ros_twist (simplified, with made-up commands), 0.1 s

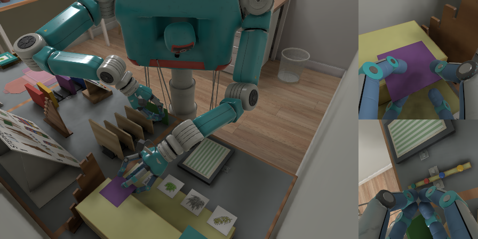R 354 -17 140, -3 60 -80, -17 -79 -59, 6, tips 0 -10 123, 10 0 124, 0 10 123, -10 0 123. L 596 -57 102, 53 -73 -43, -39 -66 64, 40, tips 0 27 123, 27 0 123, 0 -27 123, -27 0 123. Camera 941 171 691, -71 -15 -68, -17 98 -3

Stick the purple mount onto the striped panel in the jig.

right_twist: {linear: {x: 0.000, y: 0.000, z: 0.000}, angular: {x: 0.00, y: 0.00, z: 0.00}}
right_gripper: {position: 0.005}
right_thumb: {thumb_x: 0.000, thumb_y: 0.000, thumb_z: 0.000}
right_index: {index_x: 0.000, index_y: 0.000, index_z: 0.000}
right_middle: {middle_x: 0.000, middle_y: 0.000, middle_z: 0.000}
right_ring: {ring_x: 0.009, ring_y: 0.000, ring_z: -0.001}
left_twist: {linear: {x: 0.000, y: 0.000, z: 0.000}, angular: {x: 0.00, y: 0.00, z: 0.00}}
left_gripper: {position: 0.032}
left_thumb: {thumb_x: 0.000, thumb_y: 0.000, thumb_z: 0.000}
left_index: {index_x: 0.000, index_y: 0.000, index_z: 0.000}
left_middle: {middle_x: 0.000, middle_y: 0.000, middle_z: 0.000}
left_ring: {ring_x: 0.000, ring_y: 0.000, ring_z: 0.000}
